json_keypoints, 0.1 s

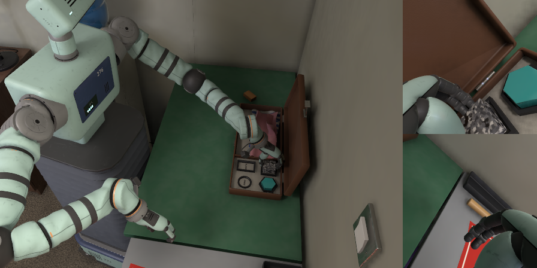R 414 -260 122, 0 0 -100, 100 -3 0, 44, tips 13 11 104, 18 68 105, 3 68 105. L 651 145 51, 0 0 -100, -98 -21 0, 39, tips 13 -13 104, 18 -64 105, 4 -64 105. Base. Camera 689 -607 1025, -25 62 -75, 93 36 -2
{"right": {"points": [413.7, -260.0, 241.9, 381.5, -258.7, 121.9, 445.8, -260.6, 121.9], "thumb": [12.5, 10.9, 104.4], "index": [17.6, 67.9, 105.0], "middle": [3.2, 67.9, 104.8]}, "left": {"points": [651.0, 144.7, 170.7, 622.3, 138.5, 50.7, 679.9, 150.9, 50.7], "thumb": [12.8, -12.7, 104.4], "index": [17.9, -64.1, 105.2], "middle": [3.7, -64.4, 105.4]}, "base": [0.0, 0.0, 0.000]}

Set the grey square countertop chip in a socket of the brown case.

{"right": {"points": [413.7, -259.9, 241.8, 381.5, -258.7, 121.9, 445.9, -260.6, 121.8], "thumb": [12.6, 11.0, 104.4], "index": [18.1, 68.3, 105.2]}, "left": {"points": [650.8, 144.7, 165.5, 629.4, 140.2, 45.5, 672.4, 149.4, 45.6], "thumb": [13.8, -29.1, 101.5], "index": [17.5, -53.7, 103.4], "middle": [3.5, -57.7, 103.8]}}
